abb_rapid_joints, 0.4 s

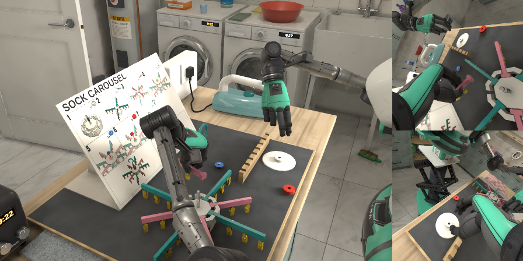R joints 62 73 -41 95 122 -113 -76, 376 -350 121, -20 -6 -98, -34 94 1, 35, tips 15 22 124, 23 72 125, 7 72 125, -10 41 66, -21 39 59. L joints 73 5 -47 70 79 -86 -65, 547 -89 94, 20 -11 -97, 36 93 -3, 2, tips 15 -38 124, 24 -57 125, 7 -55 125, -10 -42 56, -22 -42 51. Torso joints 224. Base. Camera 201 556 648, 39 -76 -52, -89 -46 0
T_ROB_R: MoveAbsJ [62.1,73.0,-40.7,95.3,121.5,-112.8,-75.6], vmax, fine, tool0;
T_ROB_R: g_MoveTo 34.9;
T_ROB_R: Set_thumb [14.9,21.9,124.0];
T_ROB_R: Set_index [23.2,71.9,125.3];
T_ROB_R: Set_middle [6.7,71.7,125.0];
T_ROB_R: Set_ring [-10.1,40.7,65.6];
T_ROB_R: Set_little [-21.0,39.4,59.2];
T_ROB_L: MoveAbsJ [73.3,5.5,-46.6,70.0,78.7,-85.7,-64.8], vmax, fine, tool0;
T_ROB_L: g_MoveTo 2.5;
T_ROB_L: Set_thumb [15.3,-38.5,124.0];
T_ROB_L: Set_index [23.7,-56.7,124.9];
T_ROB_L: Set_middle [7.1,-55.2,125.4];
T_ROB_L: Set_ring [-10.3,-42.0,56.0];
T_ROB_L: Set_little [-22.0,-42.1,50.7];
Set_torso [224.0];
Set_base [0.0,0.0,0.0];

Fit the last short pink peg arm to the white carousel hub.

T_ROB_R: MoveAbsJ [62.0,73.1,-40.7,95.3,121.6,-112.8,-75.6], vmax, fine, tool0;
T_ROB_R: g_MoveTo 35.2;
T_ROB_R: Set_thumb [15.0,21.7,124.0];
T_ROB_R: Set_index [23.2,72.0,125.2];
T_ROB_R: Set_middle [6.6,71.8,125.0];
T_ROB_R: Set_ring [-10.2,40.6,65.0];
T_ROB_R: Set_little [-21.4,39.4,58.6];
T_ROB_L: MoveAbsJ [79.0,4.5,-51.5,57.0,93.9,-97.0,-93.2], vmax, fine, tool0;
T_ROB_L: g_MoveTo 0.0;
T_ROB_L: Set_thumb [17.5,-59.4,115.8];
T_ROB_L: Set_index [21.3,-47.3,121.1];
T_ROB_L: Set_middle [5.5,-43.6,119.8];
T_ROB_L: Set_ring [-10.5,-42.2,55.9];
T_ROB_L: Set_little [-21.5,-41.6,50.9];
